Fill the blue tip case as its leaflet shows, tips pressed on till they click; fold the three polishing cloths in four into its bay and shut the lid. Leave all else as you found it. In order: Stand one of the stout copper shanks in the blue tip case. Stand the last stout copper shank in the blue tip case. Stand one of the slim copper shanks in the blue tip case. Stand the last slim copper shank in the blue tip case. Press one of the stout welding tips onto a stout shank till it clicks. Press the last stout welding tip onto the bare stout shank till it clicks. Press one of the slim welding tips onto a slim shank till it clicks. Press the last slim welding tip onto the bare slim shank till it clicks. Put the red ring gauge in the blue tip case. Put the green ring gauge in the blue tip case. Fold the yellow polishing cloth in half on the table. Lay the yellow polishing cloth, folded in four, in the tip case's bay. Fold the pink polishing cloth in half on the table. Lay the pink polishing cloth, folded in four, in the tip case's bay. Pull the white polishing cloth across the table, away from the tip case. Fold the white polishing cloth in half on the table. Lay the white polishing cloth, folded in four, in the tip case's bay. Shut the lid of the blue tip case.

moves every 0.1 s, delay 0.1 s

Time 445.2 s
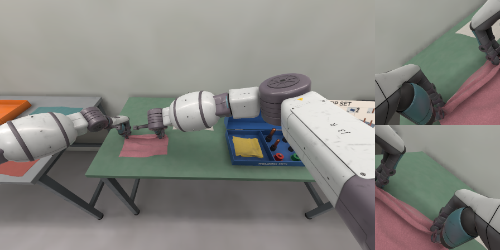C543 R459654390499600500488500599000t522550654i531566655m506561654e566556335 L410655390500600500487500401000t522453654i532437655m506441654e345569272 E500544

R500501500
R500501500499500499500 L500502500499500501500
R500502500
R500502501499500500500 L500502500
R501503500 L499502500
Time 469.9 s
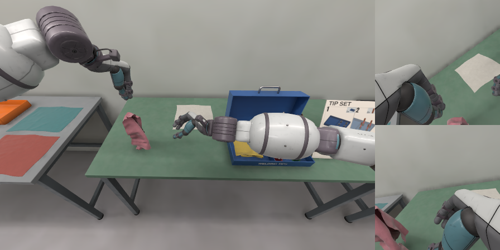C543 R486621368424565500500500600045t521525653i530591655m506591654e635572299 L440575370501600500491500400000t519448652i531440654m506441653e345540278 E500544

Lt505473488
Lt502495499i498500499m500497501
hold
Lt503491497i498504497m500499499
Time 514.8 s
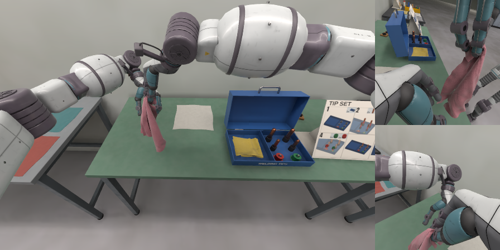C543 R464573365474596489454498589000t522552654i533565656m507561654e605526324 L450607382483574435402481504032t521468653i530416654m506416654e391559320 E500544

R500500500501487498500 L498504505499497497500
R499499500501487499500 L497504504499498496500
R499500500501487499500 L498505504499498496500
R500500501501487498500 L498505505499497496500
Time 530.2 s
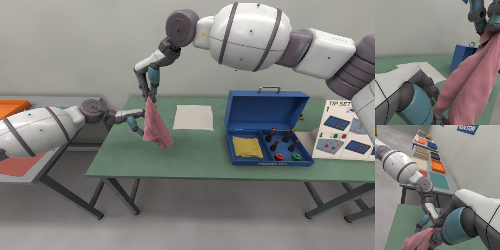C543 R464573365493598484410500543000t522552654i533566656m506562654e600531327 L456623367567564462450500413028t521466653i530418655m506418654e346571271 E500544

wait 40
Lt500498500i500502500m500501500
Lt500495500i500505500m500504500
hold
Lt500496500i500505500m500504500
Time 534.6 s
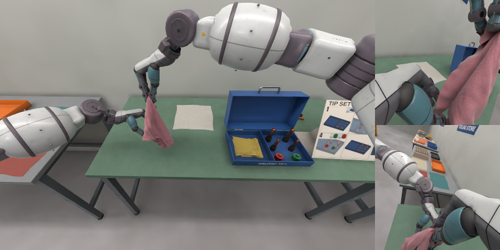C543 R464573365493598484410500543000t522552654i533566656m506562654e600531327 L456623367567564462450500413025t522464653i530419655m506419654e346571271 E500544

Lt500496500i500505500m500504500
Lt500496500i500505500m500504500
Lt500496500i500505500m500504500
Lt500496500i500505500m500505500
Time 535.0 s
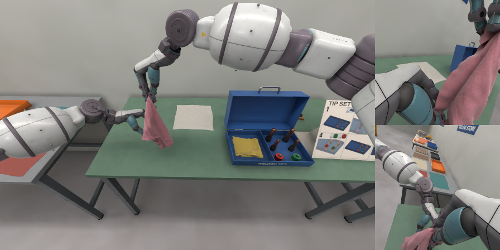C543 R464573365493598484410500543000t522552654i533566656m506562654e600531327 L456623367567564462450500413014t522459653i530426655m506424654e346571271 E500544

Lt500496500i500506500m500505500
Lt500496500i500506500m500505500
Lt500496500i500505500m500505500
Lt499496500m500505500
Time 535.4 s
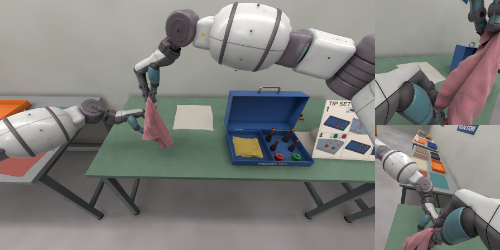C543 R464573365493598484410500543000t522552654i533566656m506562654e600531327 L456623367567564462450500413003t522454653i530432655m506430654e346571271 E500544

Lt499495500i500504500m500505500
Lt500494500i500506499m500505500
Lt500493500m500505500
Lt500491498i500507498m500503499
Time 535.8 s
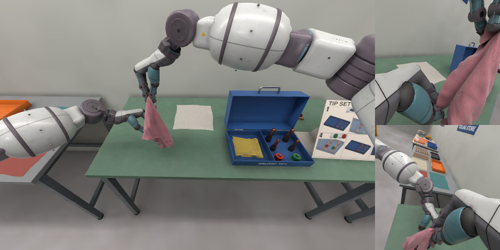C543 R464573365493598484410500543000t522552654i533566656m506562654e600531327 L456623367567564462450500413000t521453654i530434656m506435655e346571271 E500544

Lt501482494i499513495m500505497
Lt502473490i499519493m501508496
Lt502471488i499521491m501508496
hold
hold
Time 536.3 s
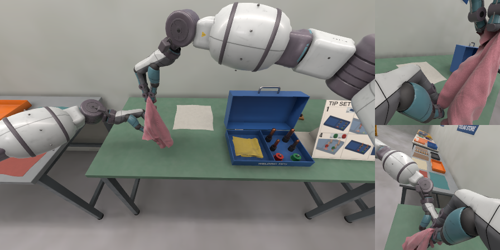C543 R464573365493598484410500543000t522552654i533566656m506562654e600531327 L456623367567564462450500413000t521450654i529434656m506440654e346571271 E500544

hold
hold
hold
hold
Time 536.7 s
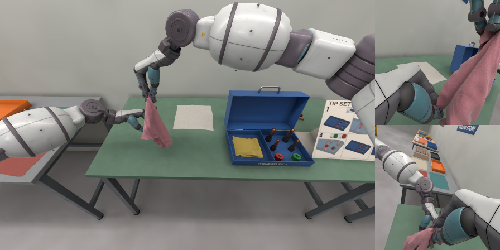C543 R464573365493598484410500543000t522552654i533566656m506562654e600531327 L456623367567564462450500413000t520450654i526434656m506440654e346571271 E500544

hold
hold
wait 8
L498499500500500501500
R500501500500502500500 L495499501500499502500
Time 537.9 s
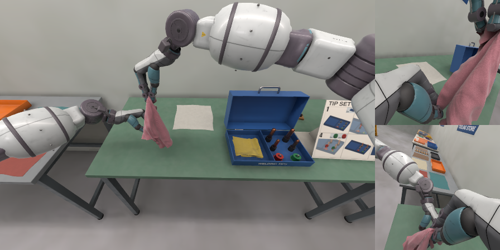C543 R464573365493598484410500543000t522552654i533566656m506562654e600531327 L456623367567564462450500413000t520450654i526434656m506440654e346571271 E500544

R500503501500505500500 L491498502501498503500
R500504501500507501500 L487497502503498505500
R500504501500508501500 L484496502503497506500e492485493
R501504502499509501500 L482496503503496506500
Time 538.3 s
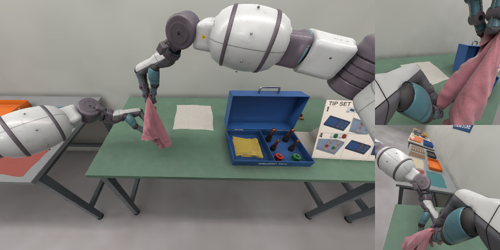C543 R464574366491598484412500548000t522552654i533566656m506562654e601531327 L452623367564568465452500412000t520450654i526434656m506440654e344569270 E500544

R501505503499509500500 L481495503504496507500
R500505502500510500500 L481495503504497507500
R500505502500510501500 L481495503503497507500
R500505502500510501500e503494498 L481496503503496507500
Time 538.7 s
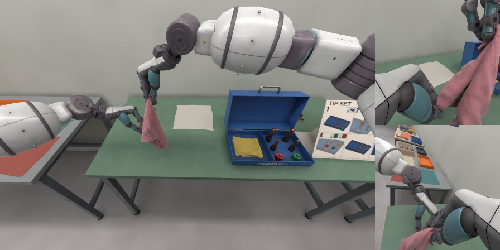C543 R464576367489598485420500560000t522552654i533566656m506562654e602530326 L444621369559575472457500410000t520451654i526434656m506440654e341563266 E500544

R501505502500510500500 L482493503503496508500
R500504502500509500500 L482490503503496508500
R500505502499509501500 L483490503503496508500
R500506502499510501500 L483490504503496508500
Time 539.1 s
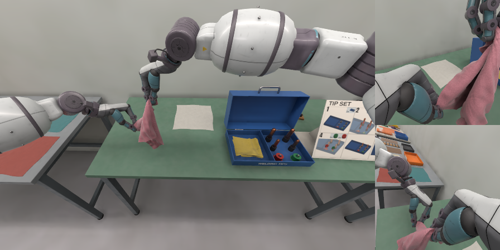C543 R464578368486598486429500570000t522552654i533566656m506562654e603528326 L436619370552582478462499407000t520451654i526434656m506440654e338558263 E500544

R501506502500510501500 L484490503503496508500
R500505502500510500500 L484489503503496508500
R500504502500510500500 L484488502503496508500
R500504502500510501500 L485486502503496508500
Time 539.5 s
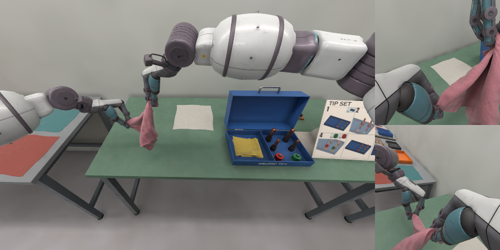C543 R464580369482598487440500580000t522552654i533566656m506562654e603528326 L428615372543589485468499405000t520451654i526434656m506440654e336554259 E500544

R501505502500509501500 L487485501503496509500
R501506502500509500500 L488484501502495509500e498488497
R500505502500510500500 L489483501502495509500
R500505502500510501500 L489483501502496509500
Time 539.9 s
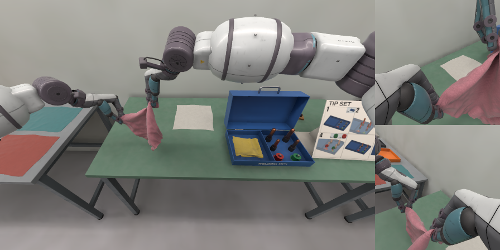C543 R465582370480597489452499588000t522552654i533566656m506562654e602528326 L422609373533594491474499403000t520451654i526434656m506440654e335550257 E500544

R500505503500510501500 L489483500502496509500
R501506503500510501500 L491483500502496509500
R500505502500510500500 L493481500502495509500
R500505502500510500500 L496481499502495509500
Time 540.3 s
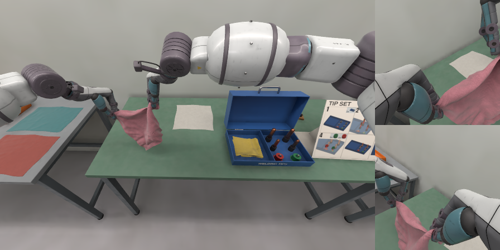C543 R465584371477597492465499594000t522552654i533566656m506562654e601529327 L417602373521598495480500402000t520451654i526434656m506440654e335547256 E500544

R500504502500509501500e495498502 L496479499501496510500
R500505502500509501500 L497480498501496510500
R500505502500509500500 L498481499501496509500
R500504501500508500500 L498484499501496507500
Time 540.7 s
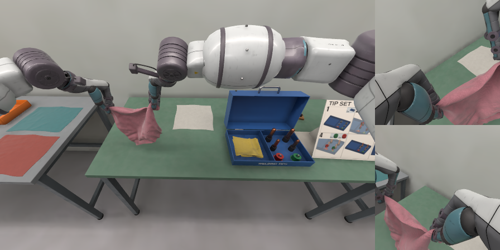C543 R464586372475597496480499598000t522552654i533566656m506562654e598529328 L414592373507600499488500401000t520451654i526434655m506440654e335544258 E500544

R500503501500505500500 L498489499500498505500
R500502501500503500500 L499494499500499503500
L500497500500499502500
L500499500
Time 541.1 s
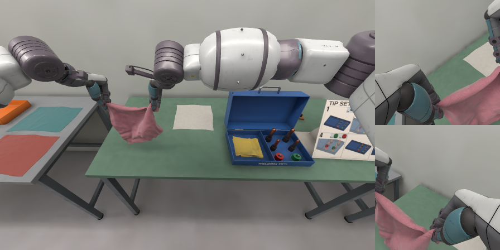C543 R464587372474597497487499599000t522552654i533566656m506562654e597530328 L413588372501600500491500400000t520451654i526434655m506440654e335543259 E500544

hold
hold
hold
hold
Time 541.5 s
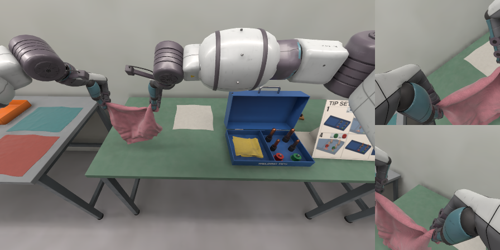C543 R464587372474597497487499599000t522552654i533566656m506562654e597530328 L413588372500600500491500400000t520451654i526434655m506440654e336543259 E500544

hold
hold
hold
hold
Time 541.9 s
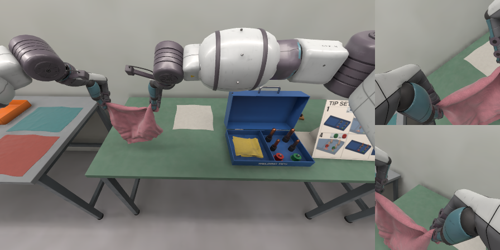C543 R464587372474597497487499599000t522552654i533566656m506562654e597530328 L413588372500600500491500400000t520451654i526434655m506440654e336543259 E500544

hold
hold
hold
hold
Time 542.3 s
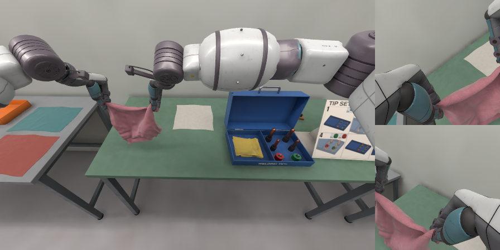C543 R464587372474597497487499599000t522552654i533566656m506562654e597530328 L413588372500600500491500400000t520451654i526434655m506440654e336543259 E500544

hold
hold
hold
hold
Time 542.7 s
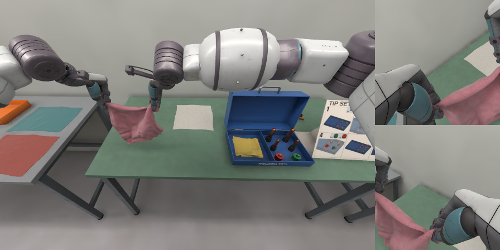C543 R464587372474597497487499599000t522552654i533566656m506562654e597530328 L413588372500600500491500400000t520451654i526434655m506440654e336543259 E500544

hold
hold
hold
hold
